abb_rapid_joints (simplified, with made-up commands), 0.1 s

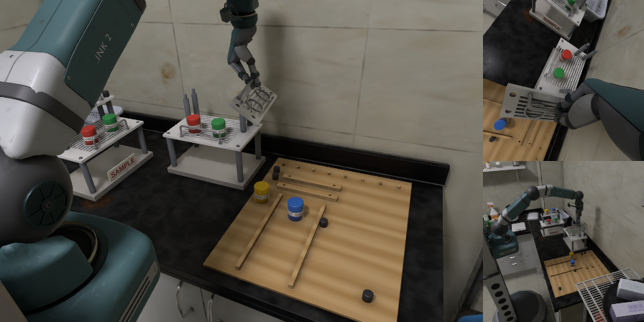R joints 9 46 61 69 -69, 663 -121 308, -24 -53 -81, 45 68 -58, 0, tips 15 40 124, 24 49 125, 7 48 126. Torso joints 712. Base. Camera -147 -313 601, 81 24 -53, 25 -97 -6
MoveAbsJ [8.9,46.1,60.6,68.5,-68.7], v10, fine, tool0;
g_MoveTo 0.0;
Set_thumb [15.3,40.2,124.2];
Set_index [24.4,48.6,125.2];
Set_middle [6.6,48.4,125.5];
Set_torso [712.0];
Set_base [0.0,0.0,0.0];

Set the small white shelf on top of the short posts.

MoveAbsJ [6.0,47.1,57.0,70.9,-80.4], v200, fine, tool0;
Set_thumb [15.9,45.4,122.5];
Set_index [23.0,44.8,124.3];
Set_middle [6.0,46.6,124.3];
